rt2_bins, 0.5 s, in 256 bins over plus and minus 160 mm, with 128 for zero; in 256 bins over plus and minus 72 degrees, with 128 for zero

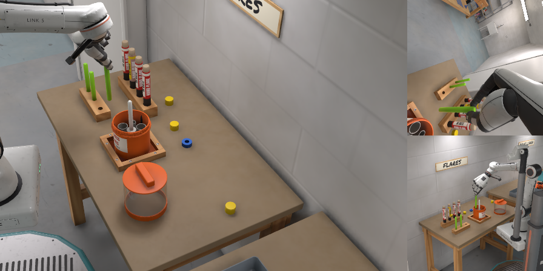R 422 260 311, 41 25 -88, -51 86 1, 3, tips 22 48 177, 23 80 179, 9 64 90, -14 60 80, -31 59 72. Camera 409 -1142 1192, 18 74 -65, 98 -20 5

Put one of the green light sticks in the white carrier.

0 146 64 123 128 128 120 255 128 128 128 128 128 128 128 128 128 128 128 128 128 128 128
